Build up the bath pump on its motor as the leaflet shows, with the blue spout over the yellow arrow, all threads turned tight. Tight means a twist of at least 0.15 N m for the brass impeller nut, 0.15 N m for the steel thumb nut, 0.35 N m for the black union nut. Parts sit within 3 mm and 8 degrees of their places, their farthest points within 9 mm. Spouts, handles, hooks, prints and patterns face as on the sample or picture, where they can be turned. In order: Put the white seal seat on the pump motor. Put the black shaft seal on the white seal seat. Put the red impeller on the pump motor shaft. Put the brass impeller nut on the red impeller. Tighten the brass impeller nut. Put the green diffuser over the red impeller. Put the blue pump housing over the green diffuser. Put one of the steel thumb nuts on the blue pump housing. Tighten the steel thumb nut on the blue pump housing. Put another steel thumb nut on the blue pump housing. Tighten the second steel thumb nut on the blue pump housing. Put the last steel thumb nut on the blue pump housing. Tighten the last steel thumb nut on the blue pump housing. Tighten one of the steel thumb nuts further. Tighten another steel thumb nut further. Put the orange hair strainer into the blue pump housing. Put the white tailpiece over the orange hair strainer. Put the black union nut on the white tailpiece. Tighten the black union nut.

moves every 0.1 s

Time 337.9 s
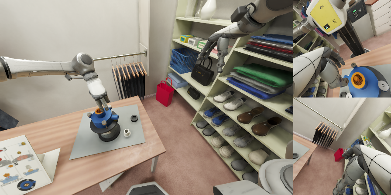C543 R567542350500600500486500599104t509490633i525612635m507613635r489613631e640534296 L444598340502600499439502579044t514479634i526420636m507419635r489457571e380526299

L542500491500518500500e532498526
L541500491500518500500
L540503490501519500500
L539509490501519500500
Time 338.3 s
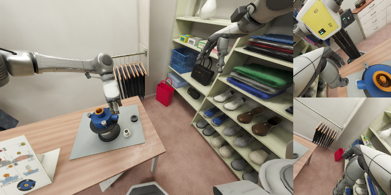C543 R567542350500600500486500599104t509490633i525612635m507613635r489613631e640534296 L461599337501600499461501592044t514479634i526420636m507419635r489457571e393526309

L534518492500519500500
L528527493500518500500
L518534495501518500500
L510538496501518500500
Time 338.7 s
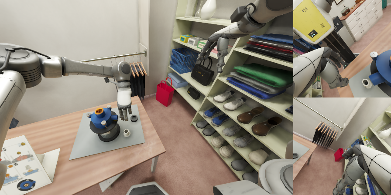C543 R567542350500600500486500599104t509490633i525612635m507613635r489613631e640534296 L473609334501600499487501599044t514479634i526420636m507419635r489457571e406532317

L503540498501518500500
L500541498501518500500e522521510
L498544499501517500500
L497546499501515500500
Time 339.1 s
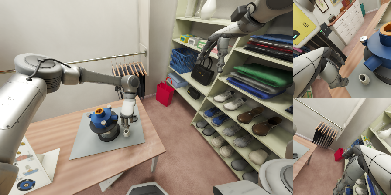C543 R567542350500600500486500599104t509490633i525612635m507613635r489613631e640534296 L474627334500600500513500599044t514479634i526420636m507419635r489457571e415541322

L495547499501510500500
L492545500
L491537500
L492527500
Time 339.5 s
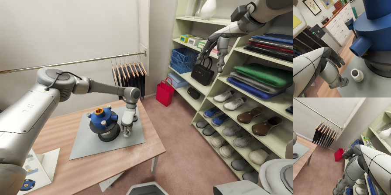C543 R567542350500600500486500599104t509490633i525612635m507613635r489613631e640534296 L471645334500600500522500598044t514479634i526419636m507419635r489457571e418552323

L495514500
hold
hold
hold
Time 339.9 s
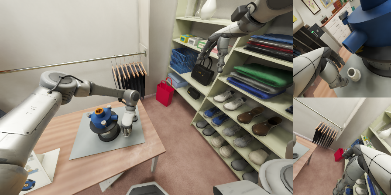C543 R567542350500600500486500599104t509490633i525612635m507613635r489613631e640534296 L470649335500600500522500598044t514479634i526419636m507419635r489457571e418555323

hold
hold
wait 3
L495505500
L491512501
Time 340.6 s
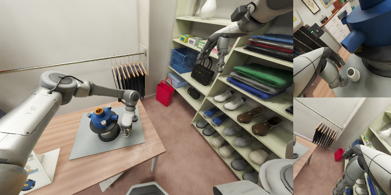C543 R567542350500600500486500599104t509490633i525612635m507613635r489613631e640534296 L469651335500600500522500598044t514479634i526419636m507419635r489457571e418555323

L489517501
L490518501
L494517500
L498515499
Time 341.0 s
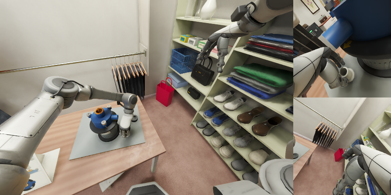C543 R567542350500600500486500599104t509490633i525612635m507613635r489613631e640534296 L466658336500600500522500598044t514479634i526419636m507419635r489457571e418560322

L499509499
hold
hold
hold
Lt500497500i500504500m500503500
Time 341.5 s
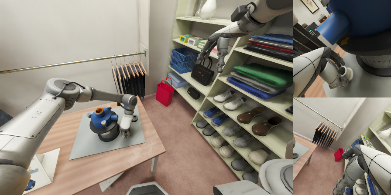C543 R567542350500600500486500599104t509490633i525612635m507613635r489613631e640534296 L466660336500600500522500598044t514479634i526420636m507419635r489457571e418562322

Lt501494500i500508499m500507500
Lt501491501i500511500m500510501
Lt501491500i500505500m500506500
Lt500497500i500504500m500505500
Lt500497499i499502499m500502499
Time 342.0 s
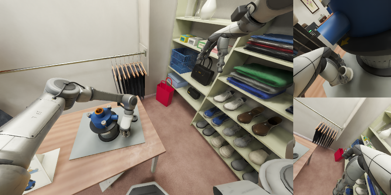C543 R567542350500600500486500599104t509490633i525612635m507613635r489613631e640534296 L466660336500600500522500598030t515473635i526428636m507427636r489457571e418562322

Lt501490497i499506498m500506497r500500498
Lt502482495i499508497m500508496r500500497
Lt502481495i499508498m500508497r500500497
Lt501481495i499509498m500509497r500500497
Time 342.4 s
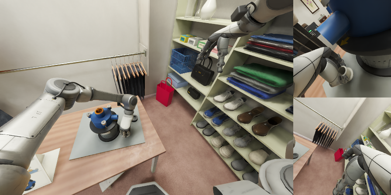C543 R567542350500600500486500599104t509490633i525612635m507613635r489613631e640534296 L466660336500600500522500598028t515472634i526429635m507428635r489457568e418562322

Lt501482495r500500497
Lt501482495r500500497
Lt501482495r500499497
L500493499t501482495r500499497
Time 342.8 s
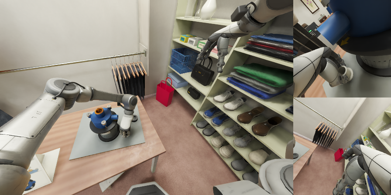C543 R567542350500600500486500599104t509490633i525612635m507613635r489613631e640534296 L466660336500600500522500598028t515472634i526429635m507428635r489456565e418562322

L501482498t501482495r500499497
L505469498t501482495r500499497
L513459497t501482495
L515453496t501482495r500499498e506470504
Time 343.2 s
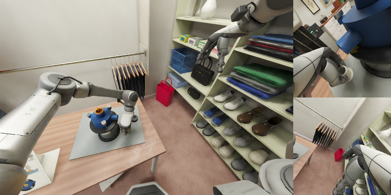C543 R567542350500600500486500599104t509490633i525612635m507613635r489613631e640534296 L469649335500600501522499598028t515472634i526429635m507428635r489455561e417555322

L512449496t501482495r500498499
L506448498t501482495
L503447498t501482495r500499500
L501447498t501482495
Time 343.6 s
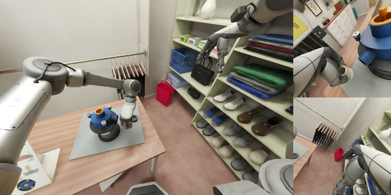C543 R567542350500600500486500599104t509490633i525612635m507613635r489613631e640534296 L473628335500600501522499598028t515472634i526429635m507428635r489453560e416541322

L501446498t501482495
L500446499t501482495
L500446499t501482495
L493449500t501483495
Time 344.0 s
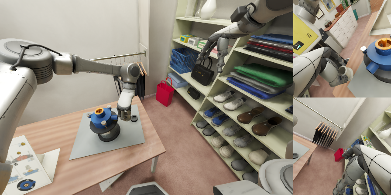C543 R567542350500600500486500599104t509490633i525612635m507613635r489613631e640534296 L473605335501600501522499598028t515472634i526429635m507428635r489453560e414528319

L481454502t501483495e489473489
L468465504t501483495
L456480507t501482496
L449492508t501482496
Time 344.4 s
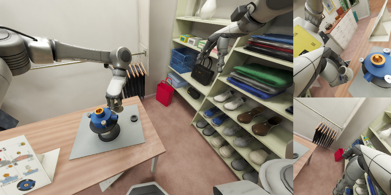C543 R567542350500600500486500599104t509490633i525612635m507613635r489613631e640534296 L462591337501600501522499598028t515472634i526429635m507428635r489453560e405518314

L447498509t501482496
L448500508t501482495
L449500508t501482495
L457502506t501482495e484501490
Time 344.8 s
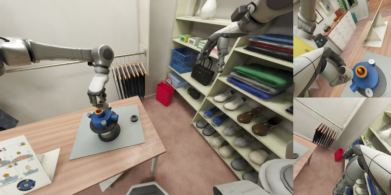C543 R567542350500600500486500599104t509490633i525612635m507613635r489613631e640534296 L443590340501600500522500598028t515472634i526429635m507428635r489453560e393519307

L468506505t501482495
L482507502t501482495
L492504500t501482495
L498500499500500501500t501482495
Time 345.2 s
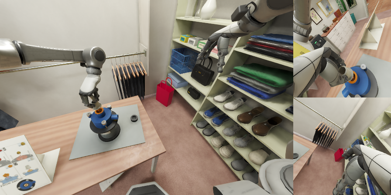C543 R567541350500600500486500599104t509490633i525612635m507613635r489613631e640534296 L432592342501600500522500598028t515472634i526429635m507428635r489453560e390519304

L500499499t501482495
Lt501482495
L500503499t501482495
L501510499501500501500t501482495
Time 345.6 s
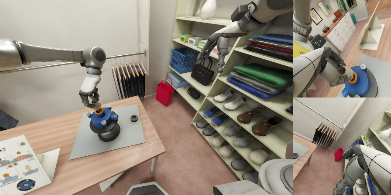C543 R567541350500600500486500599104t509490633i525612635m507613635r489613631e640534296 L432593342500600500522500598028t515472634i526429635m507428635r489453560e390519305

L501516499t501482495
L500518499t501482495
L499514499500496500500t501482495
L499508498500488500500t501482495
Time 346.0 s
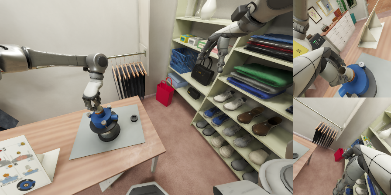C543 R567542350500600500486500599104t509490633i525612635m507613635r489613631e640534296 L432599342499600500520500598028t515472634i526429635m507428635r489453560e390523306

L499504498500482500500t501482495
L499504498500479499500t501483495
L499505499500479499500t501483495
L499506499500479500500t501483495m499508498
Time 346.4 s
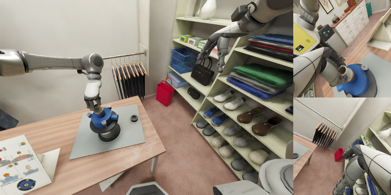C543 R567541350500600500486500599104t509490633i525612635m507613635r489613631e640534296 L432600342499600500492500600027t515472634i526429635m507428635r489453560e387525305

L500506500500479500500t501483496
L500505500500479500500t501483496i498510497e491504494
L500504500500484499500t501484496e493502495
L501504500500491499500t501484496
